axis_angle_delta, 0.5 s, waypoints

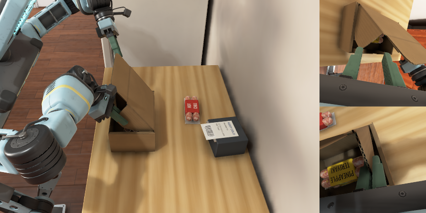R 518 -93 937, 63 -2 -78, -14 -99 -9, 2. L 494 148 1043, 32 -58 -75, -5 -80 59, 36. Base. Camera 602 -808 1623, 4 75 -66, 100 -4 0

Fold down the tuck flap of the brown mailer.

right position: 0.0 0.0 -0.1; rotation: 0.84 0.55 -0.01 0.7; gripper: 0.0
left position: 1.5 -0.7 1.4; rotation: -0.66 0.74 0.16 27.4
base: 0.0 0.0 0.0
